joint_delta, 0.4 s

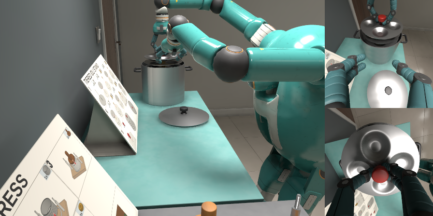R joints 133 86 -115 85 -63 91 31, 471 -413 1123, 0 0 -100, -98 21 0, 14, tips 0 -17 144, 12 13 146, -12 15 146. L joints 100 27 -58 84 -81 54 -103, 467 -212 1132, 4 -79 -62, -100 -4 -2, 60, tips 0 39 145, 12 -38 147, -12 -38 147. Torso joints 471. Base. Camera 618 931 1356, -10 -93 -36, -99 11 -2

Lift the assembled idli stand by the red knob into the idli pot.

R462507487536489443511486t500525487i500481492m500481492 L495501499502500498499501t500500500i500500500m500499500 T501
